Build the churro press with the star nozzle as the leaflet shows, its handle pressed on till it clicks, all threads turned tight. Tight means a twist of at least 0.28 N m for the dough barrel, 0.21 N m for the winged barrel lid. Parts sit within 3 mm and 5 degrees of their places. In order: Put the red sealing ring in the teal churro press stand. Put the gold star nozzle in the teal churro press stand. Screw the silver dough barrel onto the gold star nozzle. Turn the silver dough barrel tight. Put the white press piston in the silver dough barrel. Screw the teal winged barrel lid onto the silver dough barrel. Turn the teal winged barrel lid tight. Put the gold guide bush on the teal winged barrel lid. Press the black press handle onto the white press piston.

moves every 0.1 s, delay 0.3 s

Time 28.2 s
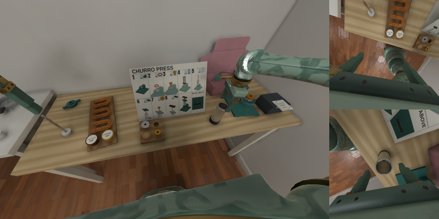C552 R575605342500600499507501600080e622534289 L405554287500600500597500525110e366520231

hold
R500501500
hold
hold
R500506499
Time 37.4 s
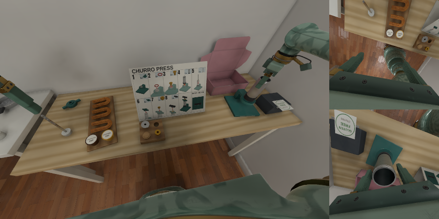C552 R627593368500600501425501434068e615531297 L405554287500600500597500525110e366520231

R500499499500443500500
R500500499500443500500e501500500
R500500500500442501500
R500499500500443501500
R500500500500443500500
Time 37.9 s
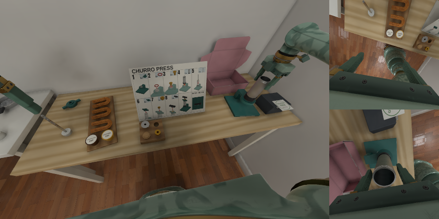C552 R627592368501600500526500403068e615534296 L405554287500600500597500525110e366520231

R500500500500443500500
R500499500500443500500
R500499500500442500500
R500500499500443500500
R500500500500443500500e499501502
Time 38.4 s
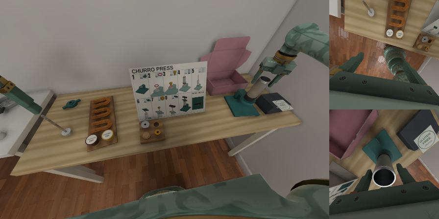C552 R627593368500600500596500472068e615535296 L405554287500600500597500525110e366520231

R500500500500443500500
R500499500500443500500
R500499499500443500500
R500499500500443500500
R500500500500443500500
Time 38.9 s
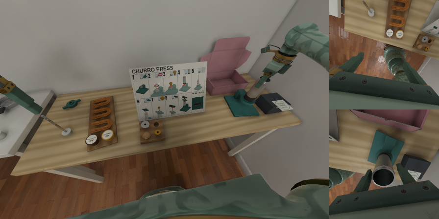C552 R627593369500600500573500568068e615537297 L405555287500600500597500525110e366520231

R500500499500443500500
R500499499500443500500e501500500
R500499500500443500500
R500499500500445500500
R500500500500458500500
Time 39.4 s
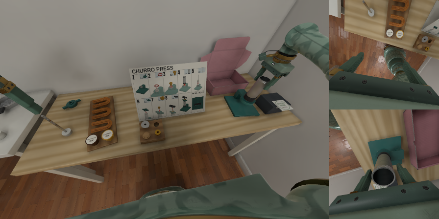C552 R627593368500600500479500598068e615540297 L405555287500600500597500525110e366520231

R500500499500473500500
R500499499500486500500
R500499499500494500475
hold
R500500500
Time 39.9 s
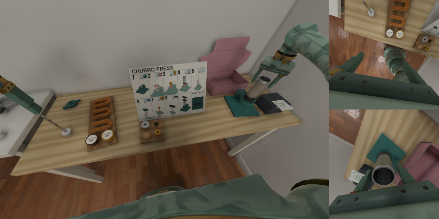C552 R627593368501600500420500560068e615540297 L405554287500600500597500525110e366520231

hold
R500500500500504500500
R500500500500523500500
R500500500500544500490
R500500500500554500500
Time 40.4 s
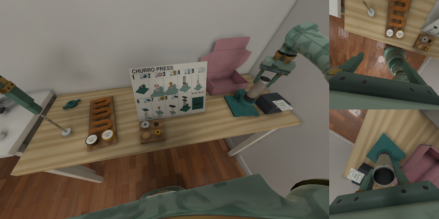C552 R627593368501600500417500556051e615540297 L405554287500600500597500525110e366520231

R500500500500557500500e500494500
R500500500500557499500
R500500501500557499500
R500500501500557499500
R500500501500557499500
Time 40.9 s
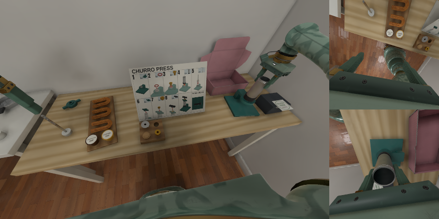C552 R627593368500600500485500599051e615539297 L405554287500600500597500525110e366520231

R500500501500557499500
R500500501500557499500
R500500501500558499500e499494501
R500500501500557499500
R501500501500557499500
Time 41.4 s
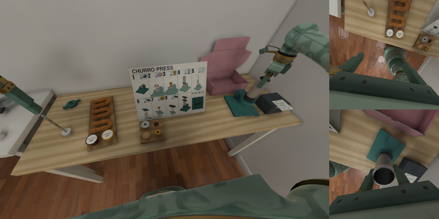C552 R627593368500600500577500564051e615538297 L405554287500600500597500525110e366520231

R501501501500557499500
R501501501500557499500
R501501501500557499500
R501501501500557499500e499493502
R501501501500558499500
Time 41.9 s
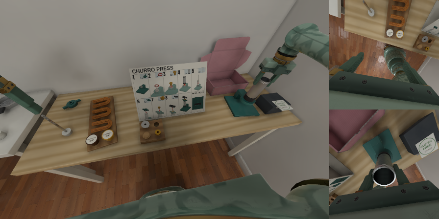C552 R627593368500600500597500477051e615536297 L405554287500600500597500525110e366520231

R501501501500558499500
R501501501499557499500
R501501500499557499500
R501501500499557499500
R501501500499557499500
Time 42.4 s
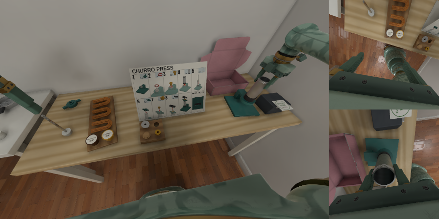C552 R627593368499600500530501405051e615534297 L405554287500600500597500525110e366520231

R501501500499555499500
R501501500499543499500
R501501499499529499500e498495502
R501501499499514500500
hold
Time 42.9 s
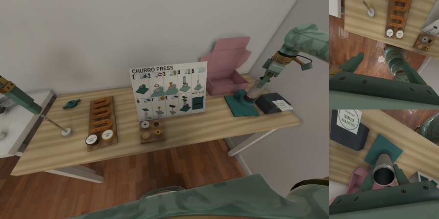C552 R627593369500600501435501424051e615533297 L405554287500600500597500525110e366520231

hold
R501501499499500500517
hold
R500500500
hold
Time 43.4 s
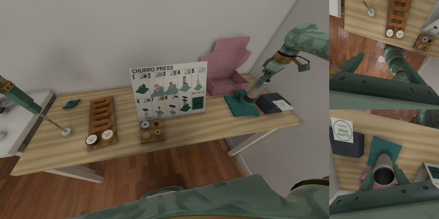C552 R627593368500600501417501444052e615531297 L405554287500600500597500525110e366520231

R499499499500496500500
R500499499500479500500
R501499499500460500500
R500498500500450500500
R500499500500448500500
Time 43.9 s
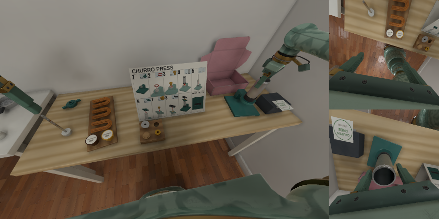C552 R627593368500600500420500440068e615531297 L405554287500600500597500525110e366520231

R500499499500447500500
R501499499500447500500
R500500500500448501500e499501502
R500500500499448500500
R499499500500448500500
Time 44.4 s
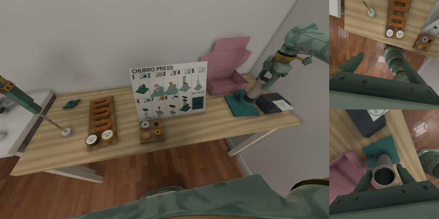C552 R627592368501600500497500400068e615533296 L405554287500600500597500525110e366520231

R500499500500450500500
R501500499500462500500
R500500500500476500500
R500500499500488500500
R500499500500495500500
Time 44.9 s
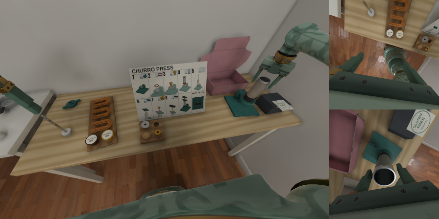C552 R627593368501600500577500436068e615535296 L405554287500600500597500525110e366520231

hold
hold
hold
R500500499500500500475
hold
hold
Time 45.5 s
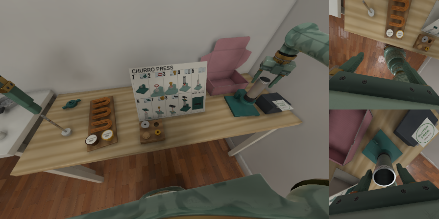C552 R627593368501600500586500450068e615535296 L405554287500600500597500525110e366520231

hold
R500499499500512500500
R500500499500533500500
R500500499500549500500
R500500499500555500500e499494501
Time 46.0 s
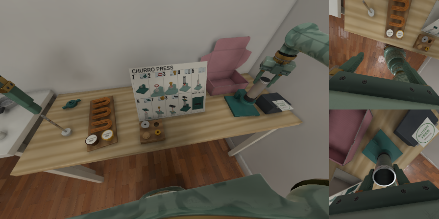C552 R627593368500600500586500449052e615535296 L405554287500600500597500525110e366520231

R500500500500555500500
R499500500500556500500
R499500500500555499500
R499500500500555499500
R500500500500547499500
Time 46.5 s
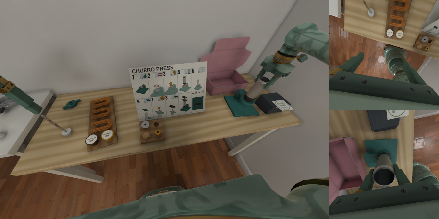C552 R627593368500600500524500403052e615534297 L405554287500600500597500525110e366520231

R500500500500533500500
R499500500500519500500
R500500500
R500500500499503500490
hold
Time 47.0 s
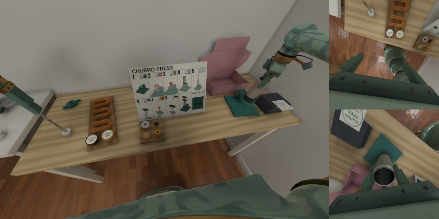C552 R627593368500600500441501419051e615533297 L405554287500600500597500525110e366520231

hold
hold
hold
R500500500500501500517
hold
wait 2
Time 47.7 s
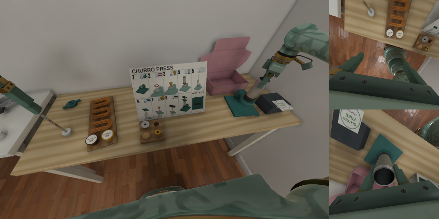C552 R627593368501600500438501421051e615533297 L405554287500600500597500525110e366520231

R500492499
R500479500
R499466499500497500500e499483501
R496457498499491500500
R489454494499481500500
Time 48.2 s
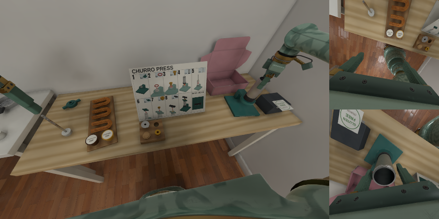C552 R627592368501600500438501422068e615532296 L405554287500600500597500525110e366520231

R480455490500468500500
R476462486500465500500
R477472486500471500500
R483484489499482501500
R492494495499492501500
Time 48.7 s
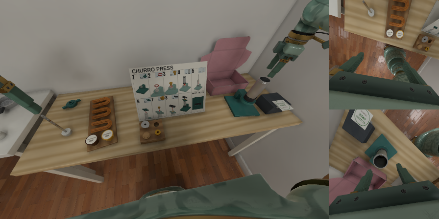C552 R622571366501600500461500408068e616523294 L405554287500600500597500525110e366520231

hold
hold
R500500499500500500500
hold
hold
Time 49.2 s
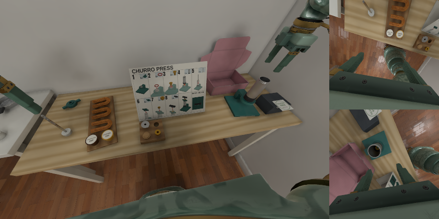C552 R616563362501600500489500401068e619521290 L405554287500600500597500525110e366520231

B501502503
B504507514
B509514529
B514521544
R496498501 B518527557
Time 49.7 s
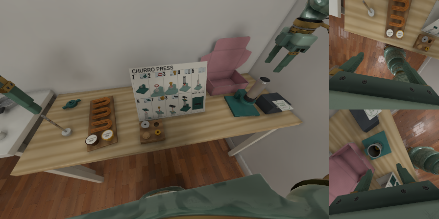C552 R615563362500600500489500401068e618521290 L405554287500600500597500525110e365520231

B520532567
B521535572
B522537574
B522536574
B521534571
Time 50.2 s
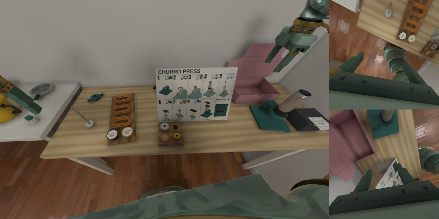C552 R615563362500600500489500401068e618521290 L405554287500600500597500525110e365520230

B519530563
B516525551
B511518537
B507511522
hold
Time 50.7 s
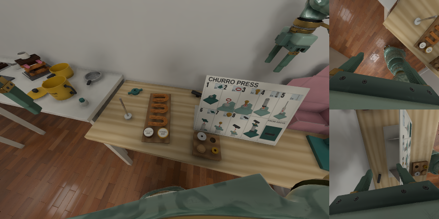C552 R616563362501600500489500401068e619521290 L405554287500600500597500525110e366520230

hold
hold
hold
hold
hold
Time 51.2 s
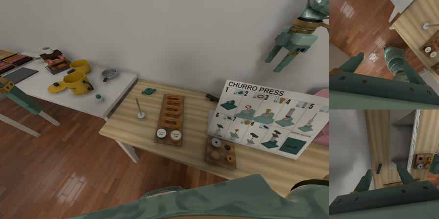C552 R616563362501600500489500401068e619521290 L405554287500600500597500525110e366520231

hold
R488499498500500500482
R472499496500499500500
R456498494500496499500
R446498492500492498500
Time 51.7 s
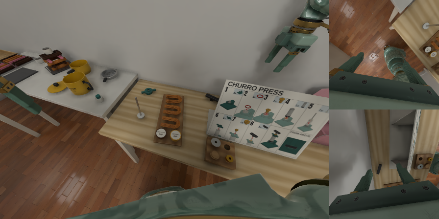C552 R615563362500600500489500401068e619521290 L405554287500600500597500525110e366520231

R439499492500488498500
R437501492499486498500
R435503492499484497500
R435504493500483497500
R436506494501482497500
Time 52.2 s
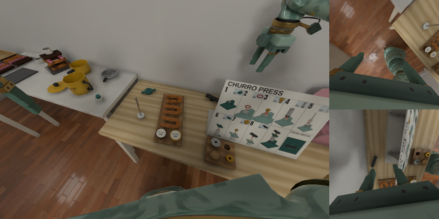C552 R593563359503600501499501400050e617519291 L405554287500600500597500525110e366520231

R436508495501481497500
R436510496501481496500
R437511496501481496500
R437512496502481497500
R437513496502480497500
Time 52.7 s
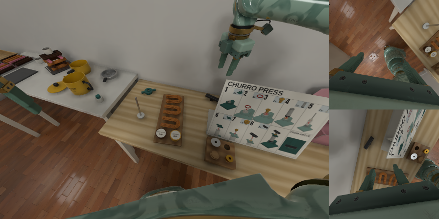C552 R560566355509600503530500405050e605516301 L405554287500600500597500525110e366520231

R437514497503480497500
R437514498503481498500
R438515498503482498500
R437516498503482498500
R437516498503482498500
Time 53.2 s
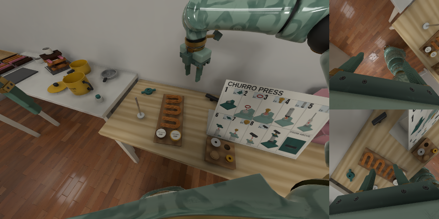C552 R526572353515598510561499421050e582515313 L405554287500600500597500525110e366520231

R437517498503483499500e447518504
R437517498504484499500e446522500
R438517498504485499500
R442517498503490500500
R447517498502495500500
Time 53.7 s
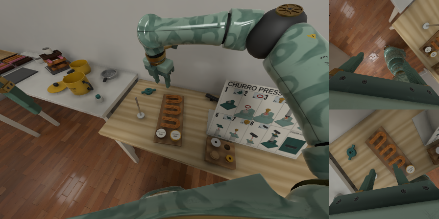C552 R494581352514597519583499444050e555521318 L405554287500600500597500525110e366520231

R460515498
R473512499
R487507500
hold
hold
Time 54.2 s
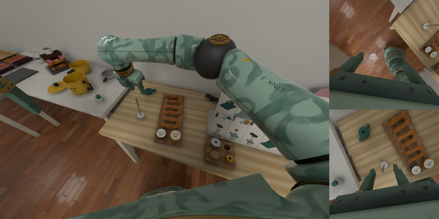C552 R467589350512596524590499457050e527532312 L405554287500600500597500525110e366520231

hold
hold
hold
R500499501
hold
hold
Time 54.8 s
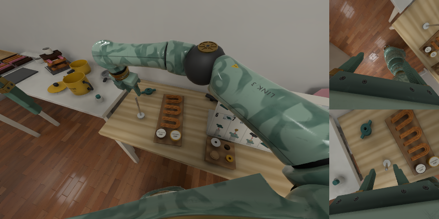C552 R462592350512596525590500457050e523534310 L405554287500600500597500525110e366520231

hold
R502507497
R503515495
R503518496
R502515498
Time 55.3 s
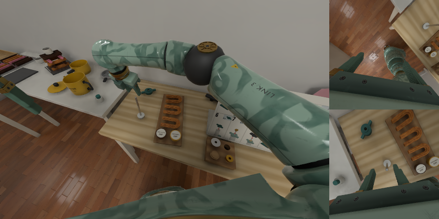C552 R462592350512596525590500457050e523534310 L405554287500600500597500525110e366520231

R501511498
R500507499
hold
hold
hold
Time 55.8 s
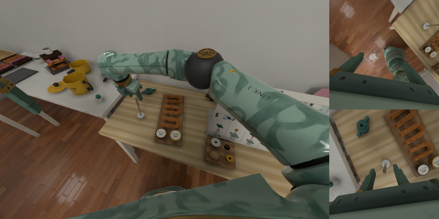C552 R463599349512596525590500457050e524537311 L405554287500600500597500525110e366520231

hold
R501509500
R501518500
R501522500
R501518500
R501513500
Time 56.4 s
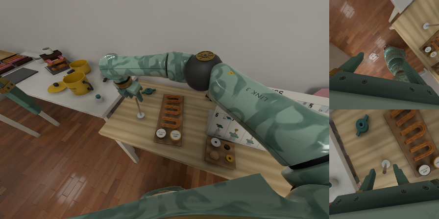C552 R463603349512596525590500457050e524539311 L405554287500600500597500525110e366520231

R500508499500500500460
R500503499500500500460
R500500500500500500465
hold
R501498500
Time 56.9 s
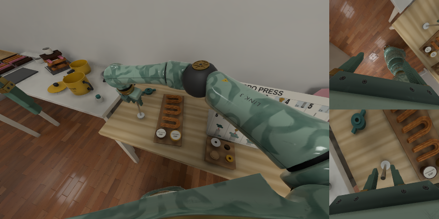C552 R463610349512596525590500457020e523544310 L405554287500600500597500525110e366520231

R502487498
R505473497500499500500
R514459493
R524451488500498500500
R534447484500497500500
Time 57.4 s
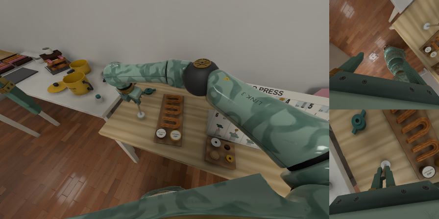C552 R463607348512596525590500457009e524543310 L405554287500600500597500525110e366520231

R539447482499497500500
R544448482499497500500
R546450483499496500500
R550454485500496499500
R553458487500497499500
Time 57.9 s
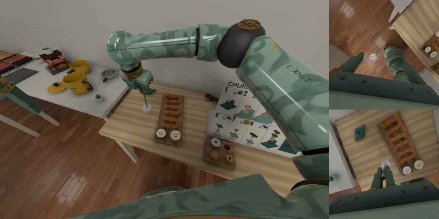C552 R478582342510596526592501462009e542526316 L405554287500600500597500525110e366520231

R554463491499497499500
R551468494499497500500
R541475497
R529482498500499500500
R516490499
